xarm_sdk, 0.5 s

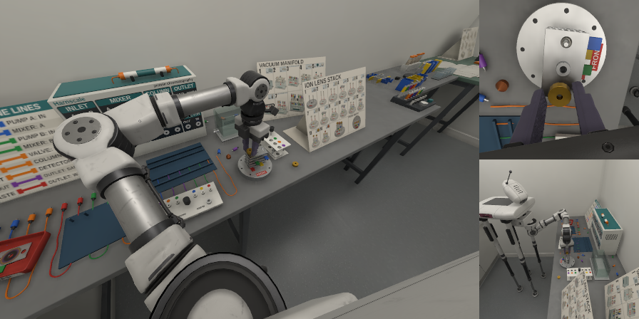R 656 -172 115, 0 0 -100, -88 -47 0, 31. Base. Camera 248 -21 506, 67 -18 -72, -26 -96 0
arm.set_servo_cartesian([656.0, -171.5, 115.5, -179.9, -0.1, -62.0])
arm.set_gripper_position(236)
base.move(0.0, 0.0, 0.0)

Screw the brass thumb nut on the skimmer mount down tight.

arm.set_servo_cartesian([655.5, -171.5, 115.6, -180.0, 0.0, 3.9])
base.move(-0.1, 0.0, 0.0)
